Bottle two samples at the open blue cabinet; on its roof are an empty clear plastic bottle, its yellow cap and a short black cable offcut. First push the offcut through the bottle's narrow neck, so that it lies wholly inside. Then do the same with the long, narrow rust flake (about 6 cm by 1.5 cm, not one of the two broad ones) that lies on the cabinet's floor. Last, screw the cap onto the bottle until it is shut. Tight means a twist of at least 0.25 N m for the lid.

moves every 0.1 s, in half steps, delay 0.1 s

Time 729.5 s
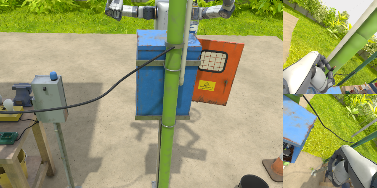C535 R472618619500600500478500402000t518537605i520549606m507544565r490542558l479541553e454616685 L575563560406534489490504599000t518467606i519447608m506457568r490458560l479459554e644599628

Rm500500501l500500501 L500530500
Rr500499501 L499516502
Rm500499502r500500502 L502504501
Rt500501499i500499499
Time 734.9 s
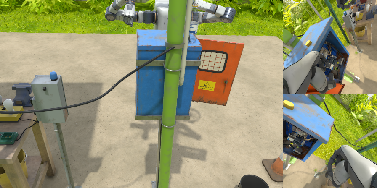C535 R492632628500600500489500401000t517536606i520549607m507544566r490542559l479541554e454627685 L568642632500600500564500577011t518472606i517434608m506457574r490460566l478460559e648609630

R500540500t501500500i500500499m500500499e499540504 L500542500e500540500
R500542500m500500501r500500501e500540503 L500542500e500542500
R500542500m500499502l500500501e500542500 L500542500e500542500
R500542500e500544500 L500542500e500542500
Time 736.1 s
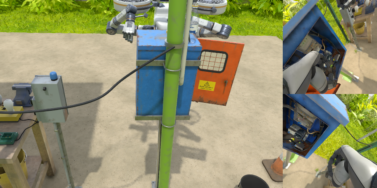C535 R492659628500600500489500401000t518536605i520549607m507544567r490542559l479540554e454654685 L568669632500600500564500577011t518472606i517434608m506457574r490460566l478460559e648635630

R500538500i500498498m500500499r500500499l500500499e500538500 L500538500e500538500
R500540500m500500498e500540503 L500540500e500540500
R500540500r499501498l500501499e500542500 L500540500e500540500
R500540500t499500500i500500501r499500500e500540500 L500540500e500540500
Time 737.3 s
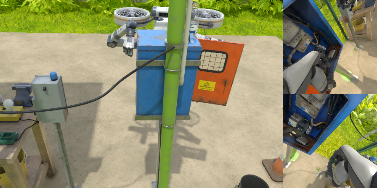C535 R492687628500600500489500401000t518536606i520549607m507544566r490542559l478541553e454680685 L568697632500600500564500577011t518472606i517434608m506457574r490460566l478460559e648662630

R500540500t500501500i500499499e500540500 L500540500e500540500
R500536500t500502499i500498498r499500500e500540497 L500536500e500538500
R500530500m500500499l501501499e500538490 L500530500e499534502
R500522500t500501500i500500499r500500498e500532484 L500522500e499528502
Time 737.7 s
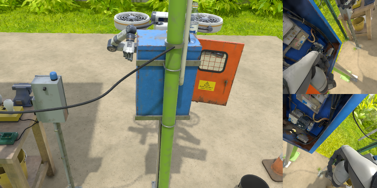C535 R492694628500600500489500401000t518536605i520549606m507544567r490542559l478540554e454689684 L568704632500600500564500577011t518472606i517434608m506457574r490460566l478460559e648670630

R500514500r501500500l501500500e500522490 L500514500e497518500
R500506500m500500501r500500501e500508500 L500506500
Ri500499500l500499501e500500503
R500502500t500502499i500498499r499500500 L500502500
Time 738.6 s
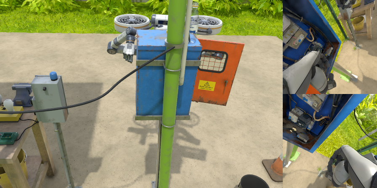C535 R492695628500600500489500401000t518536606i520549607m506544566r490542559l479541553e454691683 L568706632500600500564500577012t523470608i517430611m506457575r490460567l478461559e648673630

Rt500501500m500500502l501499501 Lt546460490i503442502m497451551r497479545l498496526
Rr500500501l500499501 Lt539446476i506440490m497406536r493428550l488462544
Lt512444467i509457484m499403504r492396517l483425528
Lt489458474i507481488m502437481r495414488l484422501
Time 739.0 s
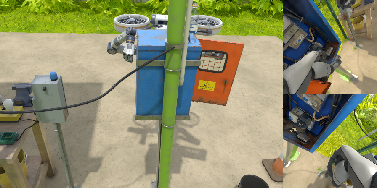C535 R492695628500600500489500401000t518536606i520549607m507544567r490542560l478540555e454691683 L568706632500600500564500577033t570419589i522367607m503374622r484398621l473427604e648673630

Lt490478483i505493494l487451483
Lt494493495i503501501m501502501r500491492
Lt497507508i503507507m500542519r501522515l499503502
Lt491515517i502520515m500593502r505576517l505541518
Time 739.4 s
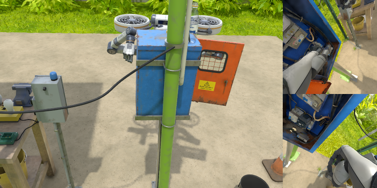C535 R492695628500600500489500401000t518536606i520549607m507544567r490542560l478540555e454691683 L568706632500600500564500577020t558398575i527364604m504363616r483361603l461380588e648673630

Lt481521519i502524516m501599457r507602480l514578499
Lt478518512i501518511m502564439r506580445l517575465
Lt484508504l517543453
Lt493503499i500506503l509508466
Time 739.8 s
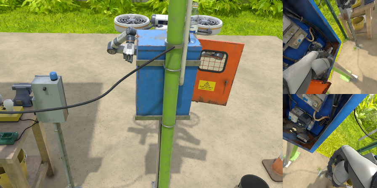C535 R492695628500600500489500401000t518536606i520549607m507544567r490542560l478540555e454691683 L568706632500600500564500577000t535419594i529386620m506460569r490464569l478463568e648673630

Lt498503501i500504502m500499495r500499493l500500490
R500500497t500501499 Lr500500498l500500498
R500500477t500502499i500498499m500500499r500500499l501501499 Lt500503502r500500498l500500498
R499500453m500500498r500500498 Lt499501501r500500498l500499498
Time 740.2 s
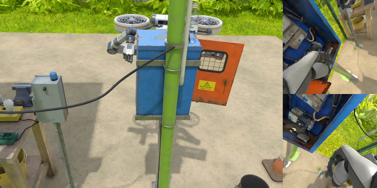C535 R492695626500600500489500401000t518536605i520549607m507544567r490542560l478540555e454691681 L568706632500600500564500577000t533422594i529390621m506459564r490464561l478463557e648673630

R498502435t500501500i500500499l500501498 Lr500500498l500499498
R497502426m499500500r500500499l500500499 Lr500499498l500500498
R497500426r500500501l500500501 Ll500500499
R497500432498500499500i500499500m500500502
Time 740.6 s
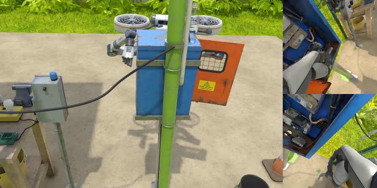C535 R491695611499600500489500401000t517537606i520549606m506544566r490542559l478541553e455691668 L568706632500600500564500577000t532422595i529390622m506459564r490463559l478463555e648673630

R497500442t500502499i500498499m500501500r500500501l501500500
R497500455m500500499r500500499
R500500474e504496488
R502500491500500500500t500499500i500499500l500500499
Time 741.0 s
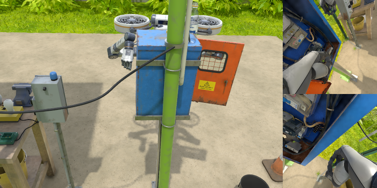C535 R490696601500600500490500401000t517537605i520549606m506544566r490542559l479541553e457691661 L568706632500600500564500577000t532422595i529390622m506459564r490463559l478462555e648673630

Rm500500501r499500500l500500501
Rr500500501
Rt500502499i500499499m500500502
Rt501503499i501498499m500501500r500501500l501500500 L500498500
Rm500500499r500500499l500500499e497496508 L500492500e500492500
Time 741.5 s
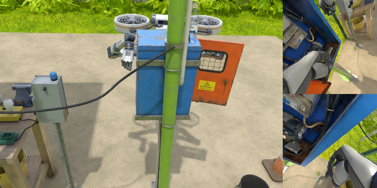C535 R491696601500600500489500401000t517537605i520549607m506544567r490542559l479541554e457691661 L568705632500600500564500577000t532422595i529390622m506459564r490463559l478462555e648673630

R498502499t501500500i500499500r500500498 L500486500e500486500
R498502499i499500500r500500499e495486516 L500482500e500480500
Rm500500501r500500501l501500501e495482519 L500480500e500478500
Rm500500502e494476523 L500474500e500474500
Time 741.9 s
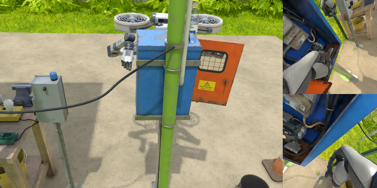C535 R490696601500600500489500401000t518536606i520549607m506544566r490542559l479541554e456688664 L568701632500600500564500577000t532422595i529390622m506459564r490463559l478462555e648669630

Rt500502499i501498499m500500501e493472525 L500470500e500470500
Rm500500499r500500499l500500499e495468526 L500466500e500464500
Re495464529 L500464500e500462500
Rt500501500i499500500r500500498e495460529 L500460500e500460500
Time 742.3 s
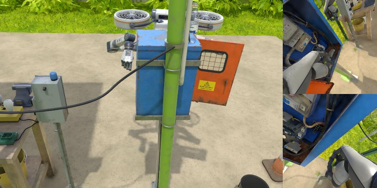C535 R490696601500600500489500401000t518536605i520548607m506544566r490542559l479541553e455681670 L568694632500600500564500577000t532422595i529390622m506459564r490463559l478462555e648661630

Rt500501500i499500500r499500500e496460528 L500458500e500458500
Rt500501500m500500501r500500501l500500501e496460525 L500458500e500458500
Rt500501500m500500502e498460522 L500458500e500460500
R500500497r500500501e498460519 L500458500e500460500
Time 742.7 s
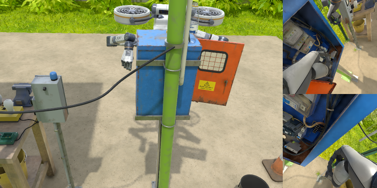C535 R490696601500600500489500401000t518536606i520549607m507544566r490542559l478541554e454672675 L568684632500600500564500577000t532422595i529390622m506459564r490463559l478462555e648652630

Rt500502499i500498499m500500501e499458517 L500458500e500458500
Rm500500499r500500499l501500499e499456517 L500460500e500460500
Rm500501498e499458517 L500464500e500462500
Rt501500500i500500499m500501499e500460513 L500468500e500464500
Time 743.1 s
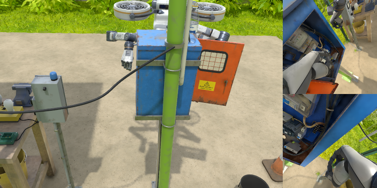C535 R490696601500600500489500401000t518537605i520549607m507544566r490542559l479541553e454662678 L568676632500600500564500577000t532422595i529390622m506459564r490463559l478462555e648643630

Rt501500500m500500501r500500501l500500501e500464510 L500470500e501468498
Rt500499500e499470507 L500474500e500472500
R500498500t500501499i500499499e499478504 L500478500e500478500
Rt500502499i501498499r500500499e500484503 L500482500e500484500
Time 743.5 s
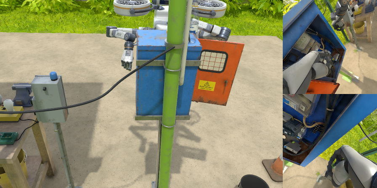C535 R490696601500600500489501401000t518536605i520549606m507544567r490542560l478541554e454656680 L568670632500600500564500577000t532422595i529390622m506459564r490463559l478462555e648637630

Ri500498499m500500499l500500499 L500488500e500490500
Rm500501498r500501498
Rt500500501i499500500m500500499r500500499
Rm500500501r500500501l501500500
Rl501500501
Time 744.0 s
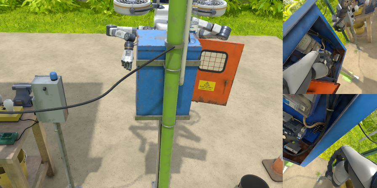C535 R490696601500600500489500401000t518536606i520549607m507544567r490542559l479541554e454654680 L568668632500600500564500577000t532422595i529390622m506459564r490463559l478462555e648636630

Rt500502499i500498499
Rm500500499r499500500l500501500
Rr499500499l500500499 L498500499
Rt500500499i500499500l500500499 L497502495498504499500
Rm500500501 L494506488495508496500
Rr500500501l501500501 L490510477492512494500
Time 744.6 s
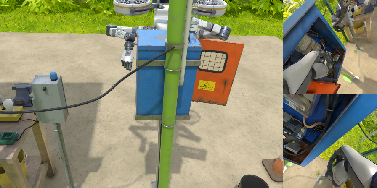C535 R490696601500600500489500401000t518536605i520549607m507544566r490542559l478541553e454654680 L567669630501600498566500575000t532422595i529390622m506459564r490463559l478462555e647636630

L486516469488518493500e486526482
Rt500502500i500498499 L484524462485524490500e482538478
Rm500500499r500500499l500500499 L480530454483528486500e477540477
L477538449480530484500e474544477
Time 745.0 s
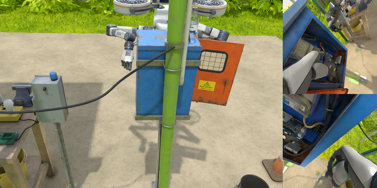C535 R490696601500600500489500401000t518536605i520549607m507544567r490542560l479541554e454654680 L564674621508599487578502562000t532422595i529390622m506459564r490463559l478462555e643643625

Rt501500500i500500499 L475546445475534480500e470554477
Rt500500499i500500499m500500501r500500501l501500501 L473552443472536478500e469562478
Ri500500499 L472558442468538475500e466566481
Ri500499500 L470562444467540471500e463572486
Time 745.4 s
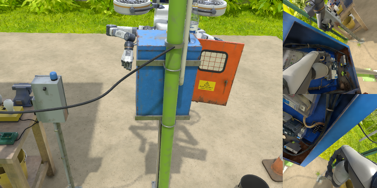C535 R490696601500600500489500401000t518536605i520549606m507544567r490542559l479541554e454654680 L558684608518592464592497539000t532422595i529390622m506459564r490463559l478462555e636656621

Rt500502499i500498499 L471568447466542469500e461576492
Rm500500499r500500499l500500499 L470572454465542467500e463578499
Rr500501498 L471570462463542463500e461576505
Rt500500501i500500501r500500499 L469568471462542460500e461578510
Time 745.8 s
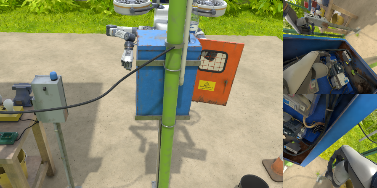C535 R490695601500600500489500401000t518536605i520548606m507544566r490542559l478541553e454654680 L551701595524570432596475509000t532422595i529390622m506459564r490463559l478462555e628673620

Rm499500501 L468564480464542462500e462574516
Rr500499501l501500501 L467558487466540463500e466570521
Rt500502499i500499499r500500501 L467552494466536463500e463564524
Ri500498498m500500499r500501500l501500500 L468544503469534465500e466558527
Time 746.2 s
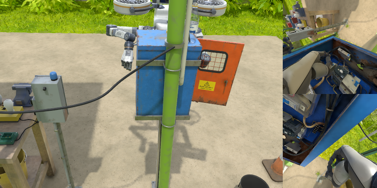C535 R490695601500600500489500401000t517536606i520549607m506544567r490541560l479541554e454654680 L543712592518543412586449493000t532422595i529390622m506459564r490463559l478462555e619688624

Rr500501499l500500499 L471536508472532468500e471550528
Rm500501498r500501498 L473530509475528470500e473544527
Rt501500500i500500501m500501500r500500499 L476522512478524473500e476536524
Ri500500501m500500501r500499501l500500501 L479518511482520478500e481528521
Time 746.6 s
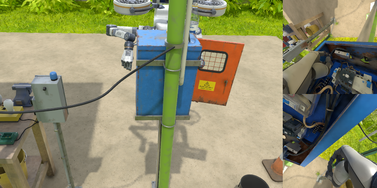C535 R490696601500600500489500401000t518536605i520549607m506545566r490542558l478541553e454654680 L537717594507523403570430488000t532422595i529390622m506459564r490463559l478462555e613698630

Ri500500499m500499502 L483512509487514485500e486522517
Rt500502499i500499498 L489508507490508490500e490514513
Ri500498498m500500499l501500500 L495504503495504493500e495506506
Rr500501499l500500499
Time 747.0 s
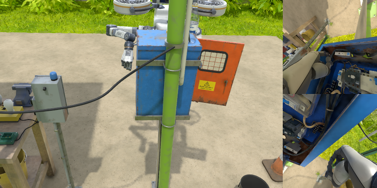C535 R490695601500600500489500401000t518537605i520549606m506544567r490541560l478541554e454654680 L535719595503517402564424489000t532422595i529390622m506459564r490463559l478462555e611701633

Rt500500501i500500501 L500500500
Rt500500501m500500501
Rt500501500r500499501l501500501
Rt500502499i500498499 Le502506504
Rm500500499r499500500l501500500 Le498524522
Rr499501499 Le493540538
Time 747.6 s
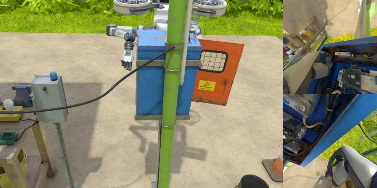C535 R490696601500600500489500401000t518537606i520549607m506544567r490541560l479541554e454654680 L535719595503517402564424489000t532422595i529390622m506459564r490463559l478462555e610703635

Rt500500499i500500499 Le490544545
Rm500500501 Le487542549
Rr500500501l500500501 Le485538552
Rt500502499i500498499 Le481536554
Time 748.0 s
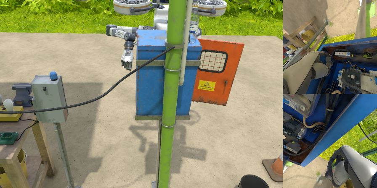C535 R490695601500600500489500401000t517536605i520549606m506544566r490542559l479541554e454654680 L535718595503517402565425489000t532422595i529390622m506459564r490463559l478462555e607712645

Rm500500499r501500500l501500500 L502502501e481532554
Rr500500499l500500499 Le487518536
Rt501500500i500499500r500500498l500500498
Ri500500501m500500501r499500500l500500499
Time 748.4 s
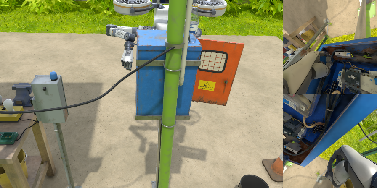C535 R490695601500600500489500401000t517537605i520549606m507544566r490542559l478541553e454654680 L535718595503517402565425489000t532422595i529390622m506459564r490463559l478462555e605717653

Ri500500501r500500501l501500501
Ri500500499m500500502
Rt500502499i500498498m500500501 L500500497
Rm500500499r500500499l500500499 L496506479e502492481
Rm500501498 L491512460501502498500e504480462
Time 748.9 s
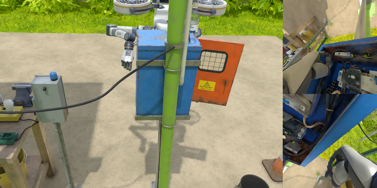C535 R490696601500600500489500401000t518536605i520549606m507544567r490542560l479541554e454654680 L535719594503517402565425489000t532422595i529390622m506459564r490463559l478462555e605716651

Rt500500501i500500501m500501499 L489518446e505470451
Ri500500501m500500501r500500501l500500501 L488518440498500499500e505462448
L488518440496498499500e502460448
Rt500501499i500499499m500499502 L487518442494498498500e497458452
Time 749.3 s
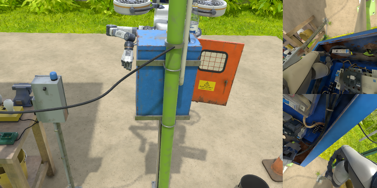C535 R490695601500600500489500401000t518536606i520549607m507544566r490542559l478541553e454654680 L532722582503516401564424490000t532422595i529390622m506459564r490463559l478462555e605708640

Rt500502498i500498498m499500500r500500499 L486518446492504494500e494460459
Rm500500499l501500499 L486516453493510489500e494462465
Rt500502499m500501498r500500498 L488514463495510493500e497466472
Rt500500501i500500501r500500499 L489514471498508499500e500474480
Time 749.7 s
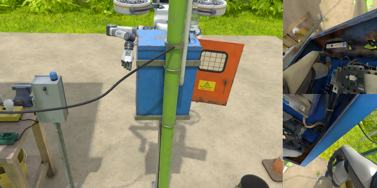C535 R490696601500600500489500401000t518537605i520549606m506544566r490542559l479541554e454654680 L529726571501511401559420492000t532422595i529390622m506459564r490463559l478462555e604700633

Ri500500501m500500501r500500501 L495510483502506501500e503484487
Ri500500499l500500501
Rt500501499i500499499
Rt500502498i500498498
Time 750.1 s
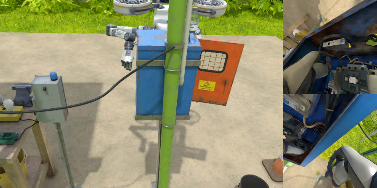C535 R490696601500600500489500401000t518536606i520549607m507544567r490542559l479540554e454654680 L528727567498511401559420490000t532422595i529390622m506459564r490463559l478462555e604698631

Rt500502499m500500499r500500499l500500499 L499502502
R500502500m500500498r500501498
Rt500500501i500500501m500500499r500500499e500486503 Le499490504
Ri500500501m500500501l500500501e500474503 Le497482508
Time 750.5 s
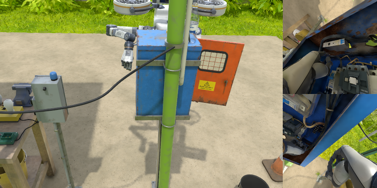C535 R490696601500600500489500401000t518536605i520549607m507544565r490542558l478540553e454653680 L528728568498511401559420490000t532422595i529390622m506459564r490463559l478462555e604697631

Ri500499500r500499501e500470503 Le495480509
R500502500t500501499i500499499m500500502r500500502e500474500 Le497484508
R501498498t500502498i500498498m499500500r499500500l501500500e500480500 L500500500e499488504
Rm500500499l501500499 Le500494503
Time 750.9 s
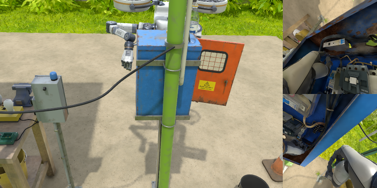C535 R490696601500600500489500401000t518536605i520549607m507544567r490542560l478540554e454647681 L528727568498511401559420490000t532422595i529390622m506459564r490463559l478462555e603693633

R500500500t500501500i500500499m500501498r500501498
Rt500500501m500501500r500500499
Rm500500501r500500501l500500501
Rt500501500i500499500m500499502
Rt500502499i500498500m500499500r500500501
Ri500498499m500500499r500500499l501500499 L503502500501494506500e502496497
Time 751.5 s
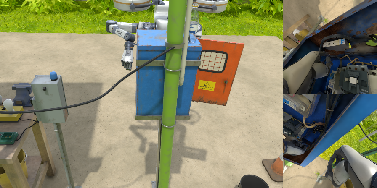C535 R490696601500600500489500401000t518536606i520549607m507544567r490542560l478540554e454647681 L528727568498511401559420490000t532422595i529390622m506459564r490463559l478462555e603693633

Rm500501498r500501498l501501498 L505506497503488512500e501492496
Rt500500499i500500499m500501499r500500499l501500499 L507508495506486515500
Rm500500501l500500501 L507510495506488515500
Rr500499502 L506514492506490515500
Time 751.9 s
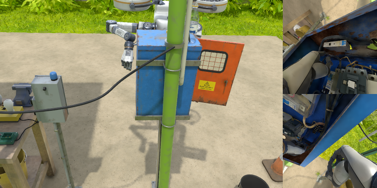C535 R490696601500600500489500401000t517536605i520549606m507545566r490542558l479541553e454647681 L530729567506515401568427493000t532422595i529390622m506459564r490463559l478462555e603693633

Ri500499500m500499502 L504514488507492513500e500496497
Rt500502500i500498500m499500500r500501500 L500516487510496513500e500488490
Rm500500499r500501499l501500499 L498516486511500511500e503488490
Ri500498499m500501498r500501498 L500516484511504511500
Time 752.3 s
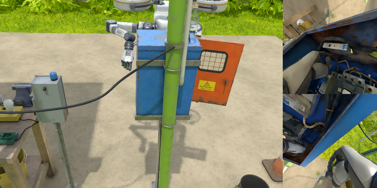C535 R490696601500600500489500401000t517537605i520549607m506544567r490542559l478541554e454647681 L530732564508521403574434491000t532422595i529390622m506459564r490463559l478462555e603692632

Rt501500500i500500499 L500514484511506511500
Rm500500501r500499500 L500514484510506513500
Rr500499501l500500501 L497516485510504513500
Ri500499500m500499502r500499502 L495518486510504516500
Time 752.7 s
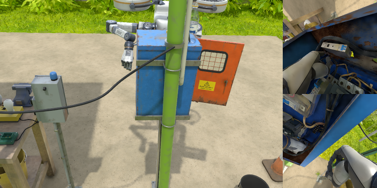C535 R490695601500600500489500401000t518536605i520549606m507544566r490542558l479541553e454647681 L530736561502530404580442483000t532422595i529390622m506459564r490463559l478462555e604691631

Rt500502499i500498499m499500500r499500500 L494516488509504517500
Rm500500499r500501499l500500499 L497514488505500517500
Rm500501498r500501498 L496510489502498514500
Rt500500501i500499500m500500499r500501499 L497506495501498508500e497500500
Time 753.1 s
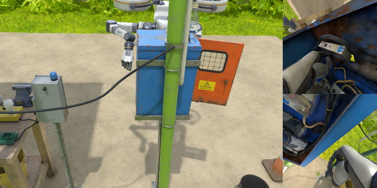C535 R490695601500600500489500401000t518537605i520549606m506544566r490542558l478541553e454647681 L528740558496534406587454480000t532422595i529390622m506459564r490463559l478462555e603691632

Rt500499500m500500501r500500501l501500501
Rt500499500
Rt500501499m500500502r500499502
Rt500503499i500498499m500500501r499500500 L501500498497500500500
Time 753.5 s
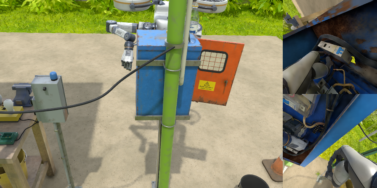C535 R490695601500600500489500401000t518536605i520549607m506544567r490542560l479540554e454647681 L528740558496535406587455480000t532422595i529390622m506459564r490463559l478462555e603691631

Rm500500499r500500499l500500499 L501500498493498499500
Rr500501498 L500502500487498500500e497512510
Rt501500500i500500499r500500499 L496502499485498503500
Rt501500500i500500499m500500501 L497504498488498506500
